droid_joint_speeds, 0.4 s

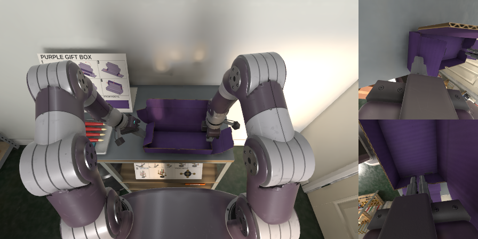R joints -8 32 24 106 0 18 -80, 410 -139 57, 1 0 -100, 100 -4 1, 9. L joints 15 27 37 97 57 37 -70, 417 167 75, 8 -50 -86, -9 -86 50, 0. Torso joints 706. Base. Head 0 55. Camera 11 1 771, 57 0 -82, 0 -100 0

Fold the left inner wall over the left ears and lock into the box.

[0.00, 0.00, 0.00, 0.00, 0.00, 0.00, -0.01, 0.87, -0.09, -0.02, -0.03, 0.04, -0.06, -0.12, 0.14, 1.00, -0.001, 0.000, 0.000, 0.000, 0.00, 0.00]
